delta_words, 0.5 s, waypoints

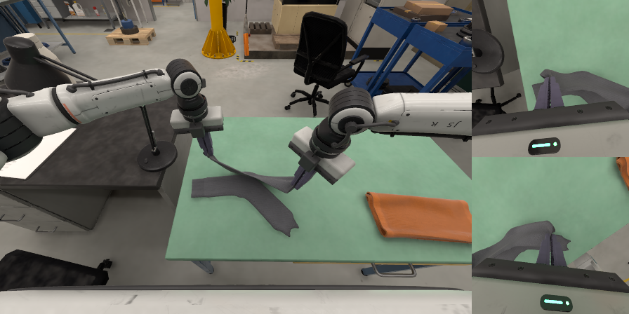R 178 435 250, -4 100 5, 60 7 -80, 4. L -90 435 370, 7 99 9, 100 -7 4, 3. Base. Head 0 52. Camera 702, 0 78 62, 100 0 0

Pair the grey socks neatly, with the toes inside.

R left 20 down 50 near 47 ccw 2 open 1 L left 19 down 50 near 47 tipnear 5 ccw 2 tipleft 1 open 1 B500500500 E499500
